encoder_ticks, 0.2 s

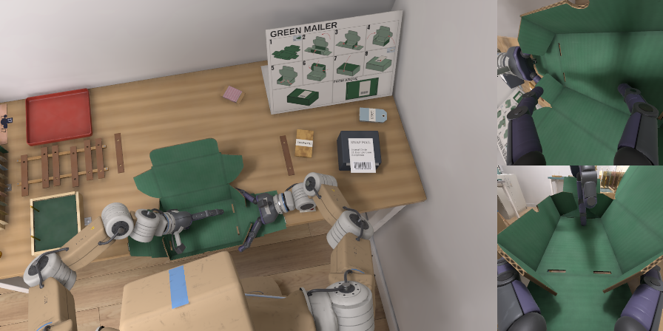R joints 39 23 -54 43 -67 35 81, 361 -91 23, -3 95 -32, 100 4 0, 126, tips 0 -98 130, 0 97 132. L joints 47 21 -68 95 -54 -27 49, 366 -6 59, 15 -59 -79, -3 80 -60, 120, tips 0 69 145, 0 -68 147. Torso joints 556. Base. Camera 9 -77 1438, 34 -7 -94, -18 -98 0
2486,2314,1439,2540,1287,2452,2967,126,0,-98,130,0,97,132,2587,2289,1270,3134,1430,1745,2610,120,0,69,145,0,-68,147,556,0,0,2048

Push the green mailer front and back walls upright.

2487,2317,1438,2540,1284,2455,2966,126,0,-91,133,0,86,140,2576,2296,1269,3130,1448,1755,2589,126,0,76,144,0,-68,147,555,0,0,2048
